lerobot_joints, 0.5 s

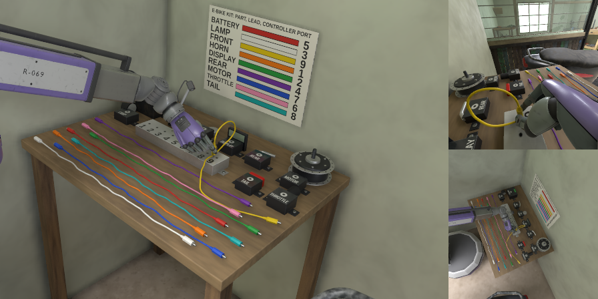R joints -8 69 117 -57 -69 156, 697 -77 66, 62 -24 -75, -37 -93 0, 0, tips 14 38 122, 16 61 122, 7 32 70, -8 28 64, -17 30 56. Torso joints 697. Base. Camera -42 -892 663, 61 63 -48, 75 -66 9
{"j1.pos": -8.1, "j2.pos": 69.3, "j3.pos": 117.4, "j4.pos": -57.5, "j5.pos": -68.7, "j6.pos": 156.5, "grip.pos": 0, "thumb_x.pos": 14.3, "thumb_y.pos": 38.0, "thumb_z.pos": 121.6, "index_x.pos": 15.9, "index_y.pos": 61.1, "index_z.pos": 122.0, "middle_x.pos": 7.0, "middle_y.pos": 32.2, "middle_z.pos": 69.7, "ring_x.pos": -7.6, "ring_y.pos": 28.4, "ring_z.pos": 64.3, "little_x.pos": -16.8, "little_y.pos": 30.4, "little_z.pos": 56.5, "t1.pos": 697.1, "forward.pos": 0.0, "left.pos": 0.0, "turn_left.pos": 0.0}

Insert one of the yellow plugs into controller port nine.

{"j1.pos": -7.6, "j2.pos": 69.6, "j3.pos": 121.8, "j4.pos": -57.4, "j5.pos": -68.5, "j6.pos": 155.9, "grip.pos": 1, "thumb_x.pos": 15.9, "thumb_y.pos": 46.7, "thumb_z.pos": 118.2, "index_x.pos": 16.9, "index_y.pos": 53.1, "index_z.pos": 120.0, "middle_x.pos": 7.0, "middle_y.pos": 32.2, "middle_z.pos": 69.5, "ring_x.pos": -7.8, "ring_y.pos": 28.5, "ring_z.pos": 62.7, "little_x.pos": -16.3, "little_y.pos": 30.5, "little_z.pos": 57.2, "t1.pos": 697.1, "forward.pos": 0.0, "left.pos": 0.2, "turn_left.pos": 0.0}
